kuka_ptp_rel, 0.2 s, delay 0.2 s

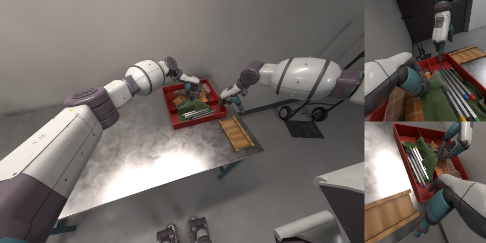R joints 87 73 -88 106 76 -59 -6, 593 -428 81, -24 -30 -92, 72 59 -38, 85, tips 21 -13 152, 21 130 153, 9 54 93. L joints 88 1 -85 46 119 -60 -51, 743 -252 81, -30 -15 -94, -9 99 -13, 0, tips 20 -48 151, 25 -66 153, 8 -56 79. Torso joints 513. Base. Head -14 54. Camera 163 -18 674, 56 -14 -81, -25 -97 0

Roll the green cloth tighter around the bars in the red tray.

R: PTP_REL {A1 1.03, A2 -0.24, A3 -2.04, A4 -0.35, A5 -0.19, A6 1.22, A7 0.25}
R: GRIP(84.4)
L: PTP_REL {A1 0.20, A2 0.14, A3 -0.01, A4 0.35, A5 -0.06, A6 0.07, A7 0.23}
SET_torso({t1 -0.9})
